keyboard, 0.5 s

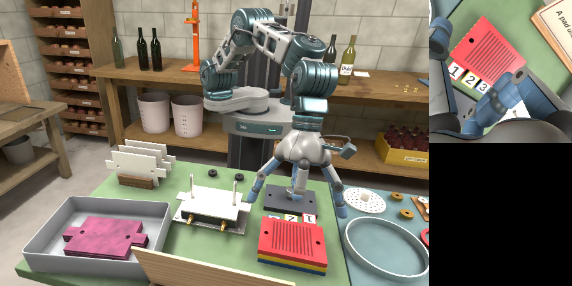R 176 380 432, -9 94 -34, -97 0 24, 160, tips 0 -93 157, -23 0 97, 0 92 157, 14 0 130. Base. Camera 510, 0 48 88, 100 -1 0

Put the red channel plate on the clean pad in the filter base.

> d5 f21 s4 i1
